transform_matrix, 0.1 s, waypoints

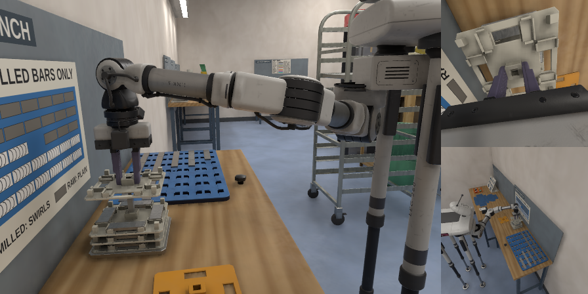R 782 306 146, 0 0 -100, -97 -25 0, 27. Base. Camera 462 926 377, 17 -95 -24, -99 -17 -3
matrix: 0.252 -0.968 0.001 0.782 -0.968 -0.252 -0.002 0.306 0.002 0.000 -1.000 0.146; gripper: 0.027
base: 0.000 0.000 0.000

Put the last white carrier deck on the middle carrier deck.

matrix: 0.252 -0.968 0.001 0.782 -0.968 -0.252 -0.002 0.306 0.002 0.000 -1.000 0.141; gripper: 0.018
base: -0.001 0.000 0.000
